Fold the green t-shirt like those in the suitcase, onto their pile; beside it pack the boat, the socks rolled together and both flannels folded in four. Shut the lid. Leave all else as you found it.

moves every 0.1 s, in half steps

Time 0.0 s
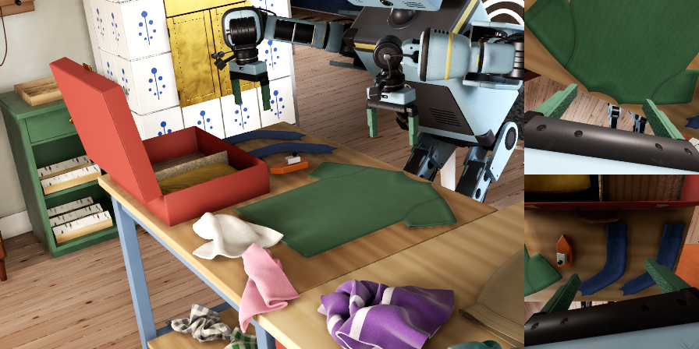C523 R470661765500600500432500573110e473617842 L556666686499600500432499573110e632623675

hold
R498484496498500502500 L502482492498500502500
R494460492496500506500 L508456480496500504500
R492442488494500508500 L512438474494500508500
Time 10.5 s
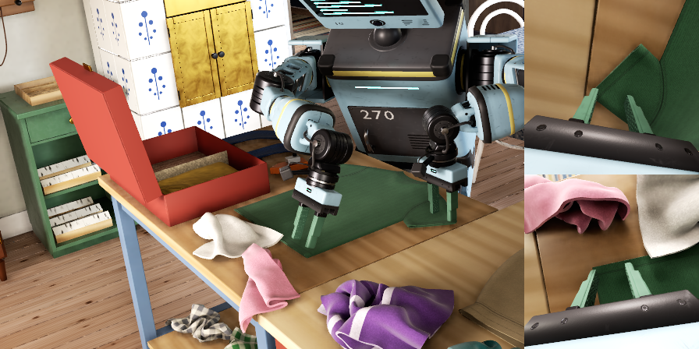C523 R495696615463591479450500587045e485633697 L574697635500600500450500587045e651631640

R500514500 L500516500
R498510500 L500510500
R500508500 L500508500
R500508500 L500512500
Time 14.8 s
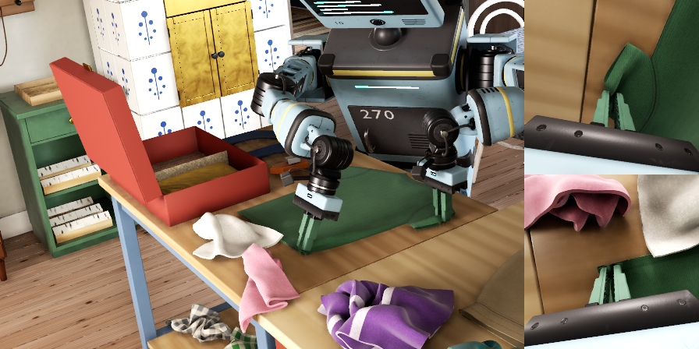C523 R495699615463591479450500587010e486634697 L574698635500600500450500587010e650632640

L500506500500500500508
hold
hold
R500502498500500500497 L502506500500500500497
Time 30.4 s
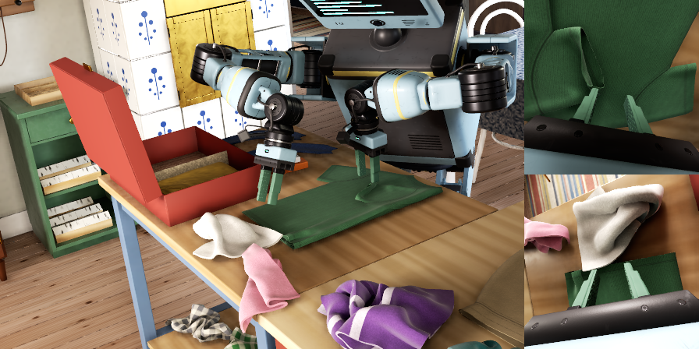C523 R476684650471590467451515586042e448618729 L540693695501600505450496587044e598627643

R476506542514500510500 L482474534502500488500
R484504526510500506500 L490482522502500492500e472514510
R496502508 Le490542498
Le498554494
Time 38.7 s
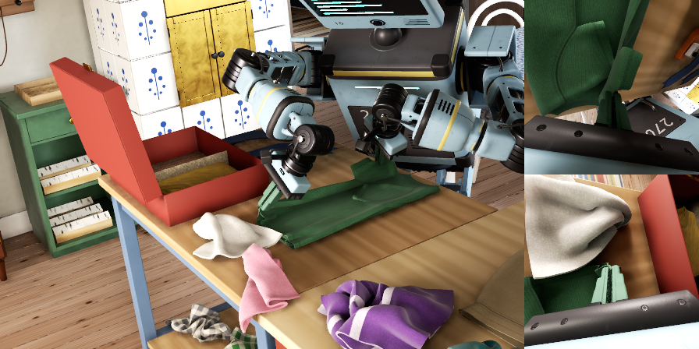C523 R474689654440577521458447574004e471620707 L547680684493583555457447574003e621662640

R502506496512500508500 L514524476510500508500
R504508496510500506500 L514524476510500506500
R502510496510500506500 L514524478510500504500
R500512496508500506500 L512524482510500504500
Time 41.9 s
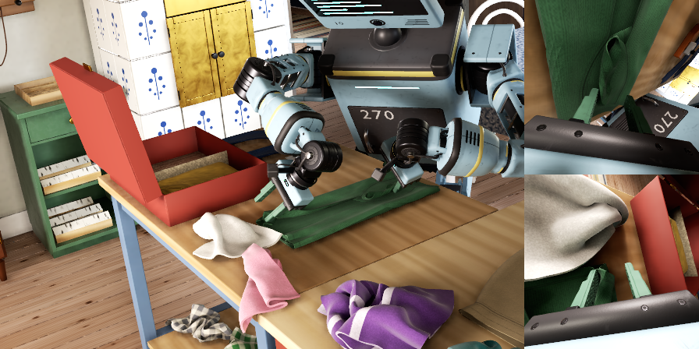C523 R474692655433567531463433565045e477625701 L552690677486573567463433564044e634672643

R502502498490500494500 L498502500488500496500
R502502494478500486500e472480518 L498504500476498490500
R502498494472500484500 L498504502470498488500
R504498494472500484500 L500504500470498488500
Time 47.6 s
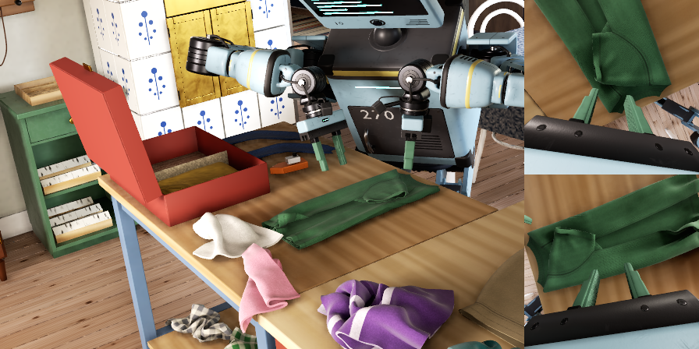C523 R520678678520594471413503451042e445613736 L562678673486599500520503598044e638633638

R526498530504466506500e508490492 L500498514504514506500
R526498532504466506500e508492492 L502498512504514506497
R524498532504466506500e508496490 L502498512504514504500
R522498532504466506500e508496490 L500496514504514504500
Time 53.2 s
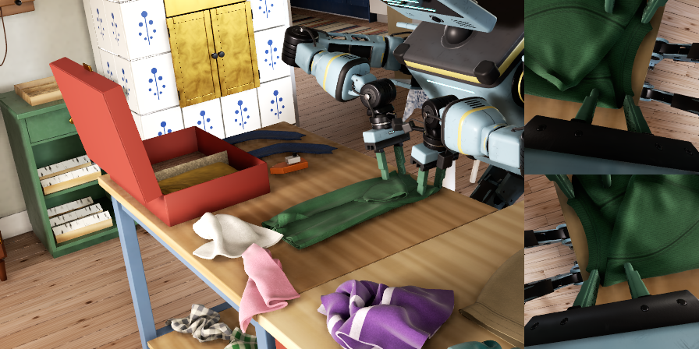C523 R559698700512597479413500451042e508622771 L574697674488597521587500549041e617648594

hold
hold
hold
R500506500498500502500 L500504500498500502500
R500506500496500506500 L500504500496500506500
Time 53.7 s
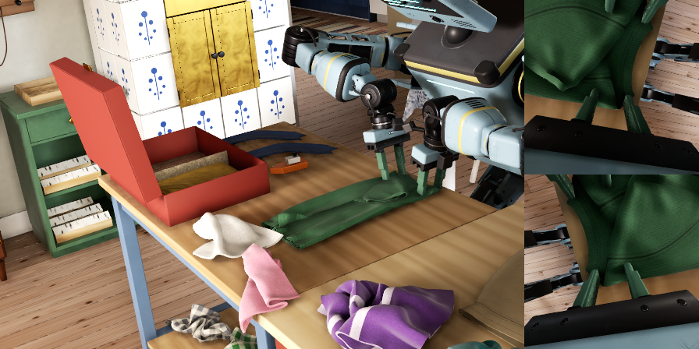C523 R559698700510597478413498451042e508622771 L574697674486597520587502549041e617649594

R500506500496500506500 L500504500496500508500
R500506500498500506495 L500504500496500506496
R498506500 L498504498
R496506500500500502496 L498504498500500500495
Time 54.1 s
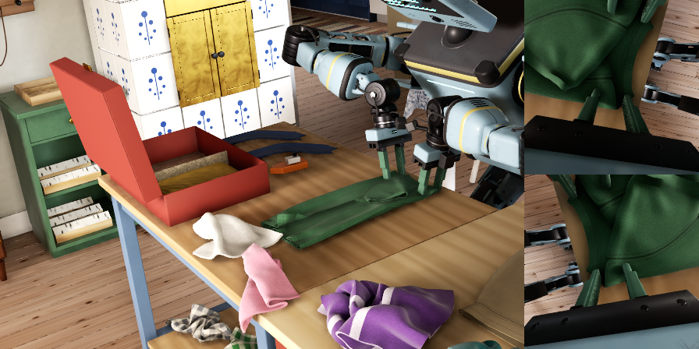C523 R559698700506597476413493450037e508622770 L574698674482597518587507549038e616649594

R494506498 L496504498
R494506498500500500496 L496504498500500500496
R494506498
R496506498500500502495 L498504498500500500496e500494500
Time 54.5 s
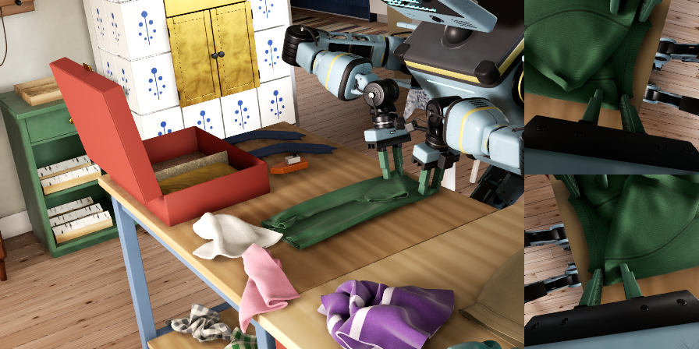C523 R559698700507597476413493450030e508622770 L574698673482597518587507549029e617649594

R496506498 L496504498
R496506498500500500496 L496504496500500500495
R494506498
R494506498500500500495 L496504498500500498496
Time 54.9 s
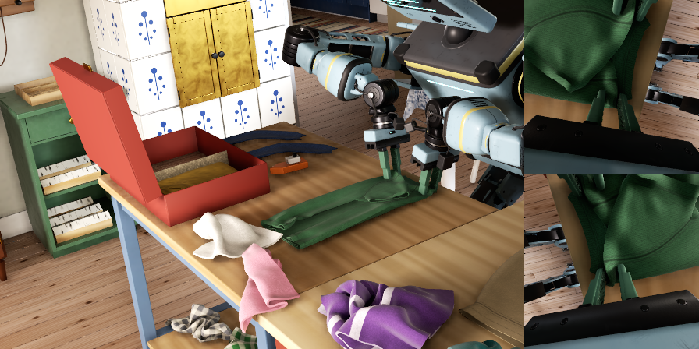C523 R558698699506597475413493450022e508622771 L573698673481597518587508549021e617648593

L496504498
R496506500502500500495 L496504498500500500495
R494506498 L496504496
R496506498500500500493 L496504496500500498493
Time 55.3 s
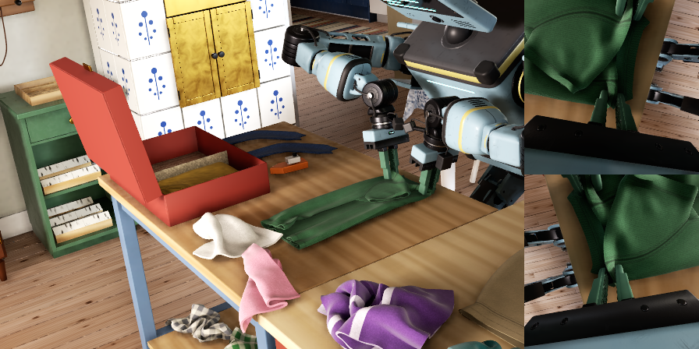C523 R557698699506597476414493450014e508622770 L572698673481597518587508549014e617648593

R494506498500500500493 L494504496500498498493
R494506498 L494504496
L496504498500500500500
L498504498
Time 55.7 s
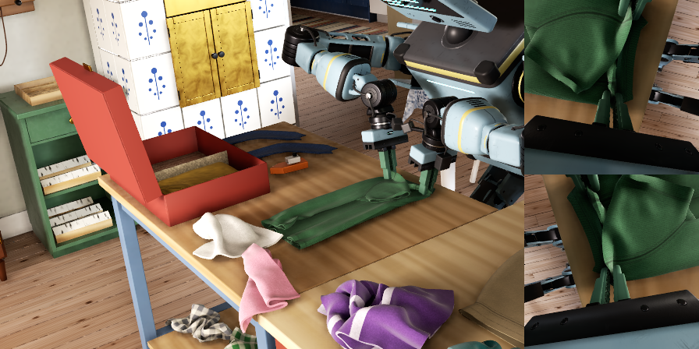C523 R556698699506597475414492450008e508622771 L572697672482597518586507550007e617648593

hold
hold
hold
R496492500 L498492498
R494478498502500498500 L496478496
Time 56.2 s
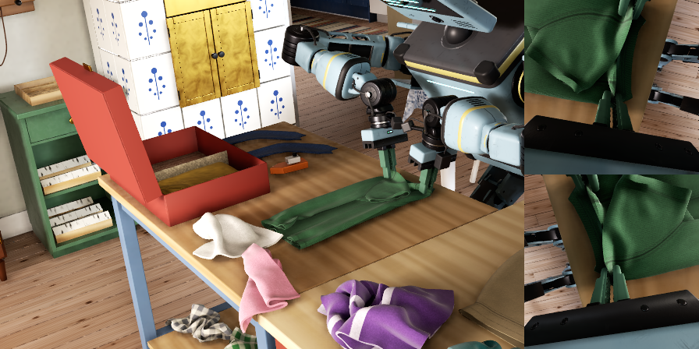C523 R556697699506597476414493450007e508622771 L571696672482597518586507550006e617647593

R494472498e504480508 L494472496502500498500
R494472496502500498500e504476508 L494472498502500496500
R494472496502500496500 L492472496502500496500
R492472496502500496500 L492474494502500496500
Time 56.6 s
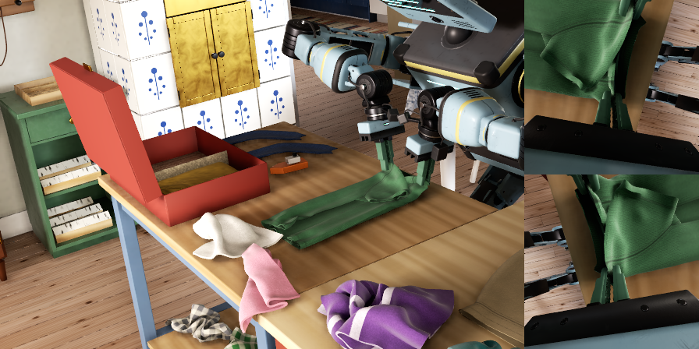C523 R555692698508597477414495450007e509618773 L570691671484597519587505550005e616644593

R488470494504500494500 L488472492504500494500
R486470490504500492500 L486470492504500492500
R482470488506500490500 L482470488504500490500
R478470486506500488500 L478470486506500490500
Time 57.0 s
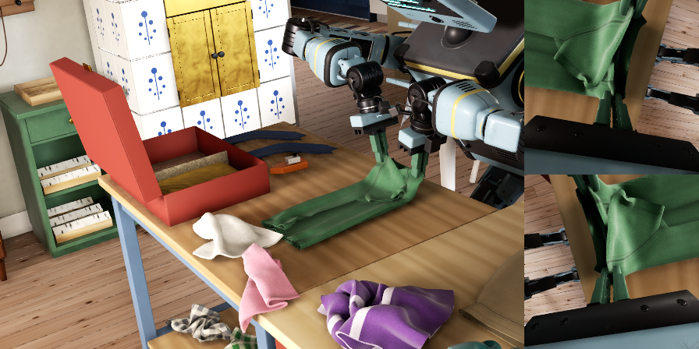C523 R551684696515597481413503450007e509617774 L566683669490597522587497550005e616641594

R476472484508500488500 L474472484508500488500
R474476484508500488500 L474476484508500488500
R472480484506500488500 L474482484506500488500
R472482482506500490500 L472484482506500490500
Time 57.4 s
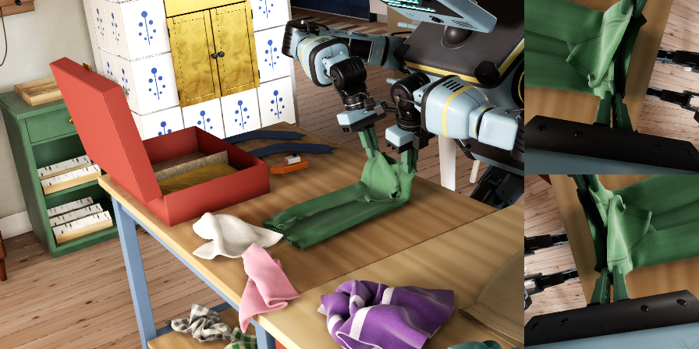C523 R545679692523596485414513450007e508618774 L561679666499596527586487549005e614640594

R470486480506500490500e500502486 L468484480506500490500e490492504
R470488478506500490500 L468488478506500490500
R466490478506500490500 L466490478506500490500
R466492480506500490500 L468494480506500490500
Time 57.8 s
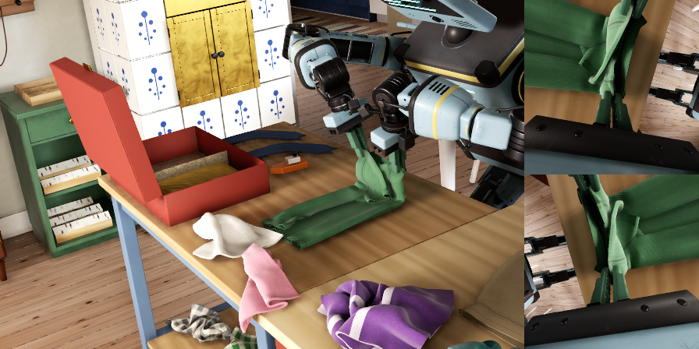C523 R538676687531595490416522451007e508620770 L553676661506595532585478549005e611639596

R480496488 L480496486
R494500496 L494500494500500498500
L500500500
hold
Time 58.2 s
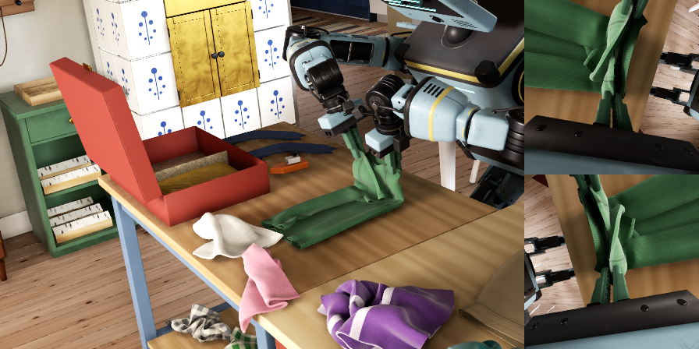C523 R536676686532594491416524451007e508621768 L552676660508594533584476548005e609639597

hold
hold
B502500500
B504500500
B504500500
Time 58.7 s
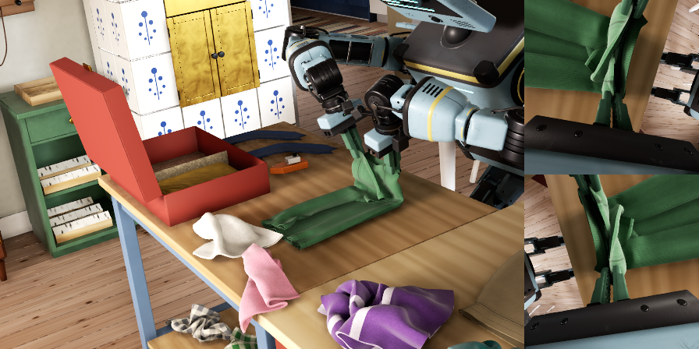C523 R536676686532594491416524451007e508621768 L551676659508594533584476548005e608639597

hold
hold
B501500500
B503500501
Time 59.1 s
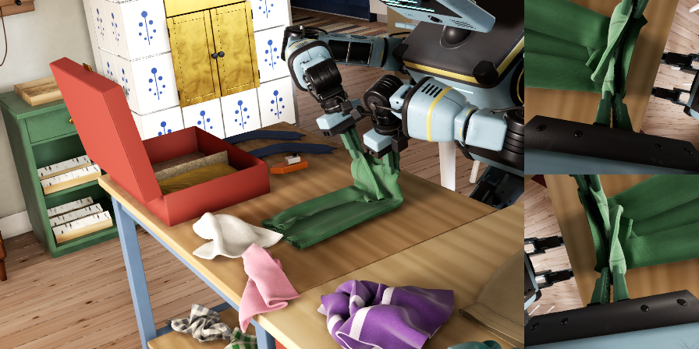C523 R535676686532594490416523451007e507621768 L550675659508594533584476548005e608639596

B504500501
B505500500
B506500500
B506500500
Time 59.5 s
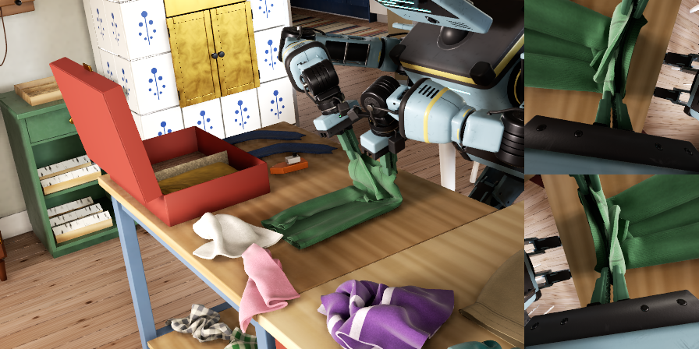C523 R533676684532594491416524451007e505621766 L548676658508594533584476549005e606639595

B507500501
B508500501
B508500501
B509501500
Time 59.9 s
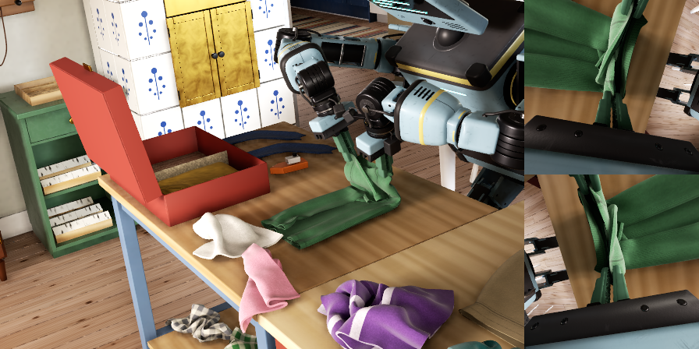C523 R531676683532594491416524451007e502621764 L546676656508594533584476549005e604639594

B510501500
B510500500
B510500501
B510500501
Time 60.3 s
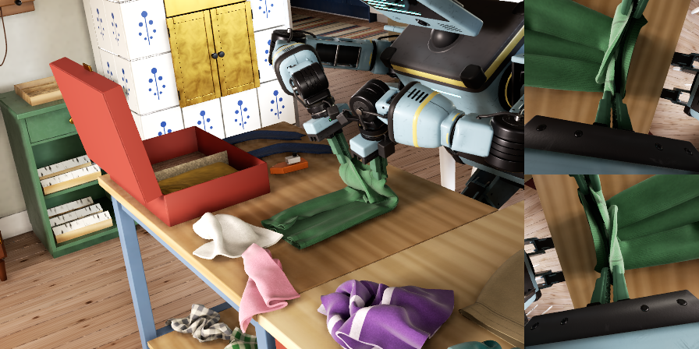C523 R527676680532594491416524451007e499621762 L542676653508594533584476549005e600639591

B511500501
B511500501
B511501501
B510501500
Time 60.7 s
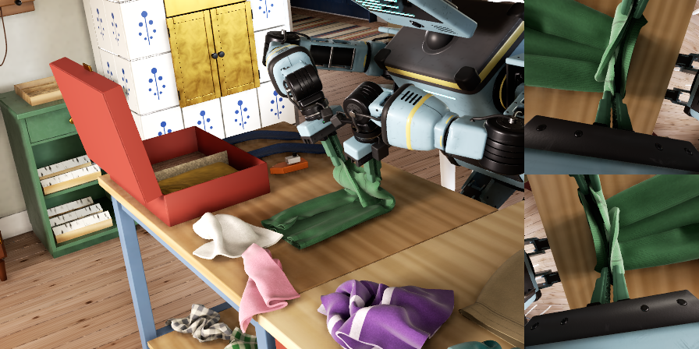C523 R523676677532594491416524451007e495621759 L538676651508594533584476549005e596639589

B510500500
B510500501
B511500501
B510500500
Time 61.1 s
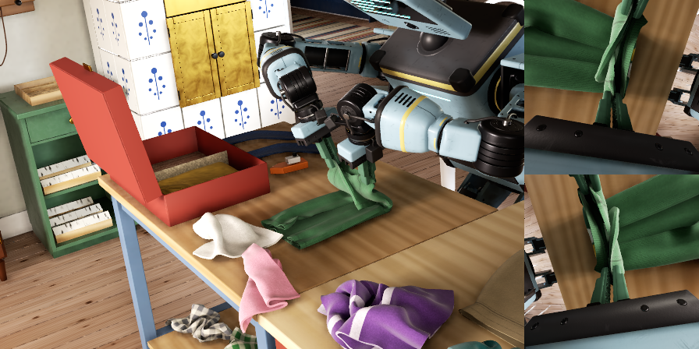C523 R519676675532594491416524451007e491621757 L534676648508594533584476549005e593639586

B509500500
B509500501
B508500501
B507501501
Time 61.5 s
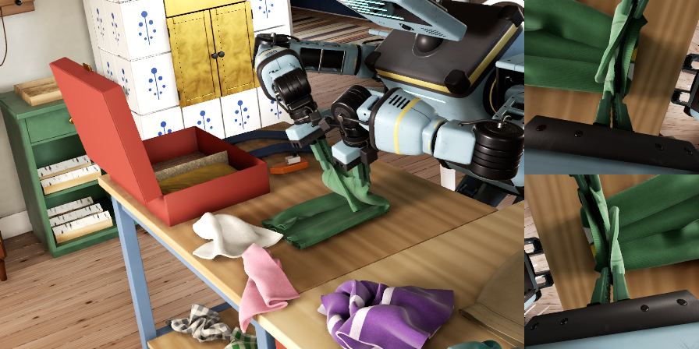C523 R516676673532594491416524450007e487621755 L531676646508594533584476549005e590639585

B507501500
B506500500
B505500500
B504500500
